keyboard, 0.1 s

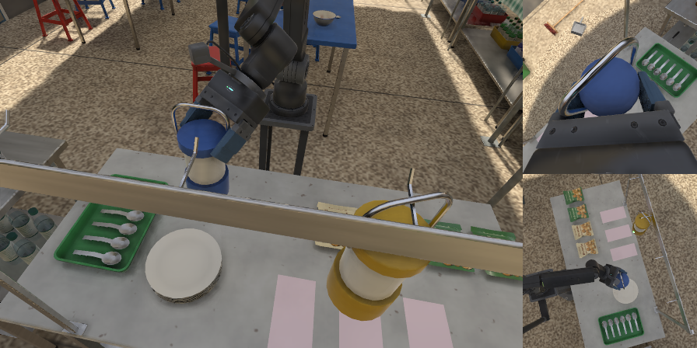R -80 332 382, -60 60 -53, -67 -1 75, 79. Camera 1507, 2 73 68, 100 -3 0

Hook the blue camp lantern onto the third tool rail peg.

> d7 r15 s19 q2 x13
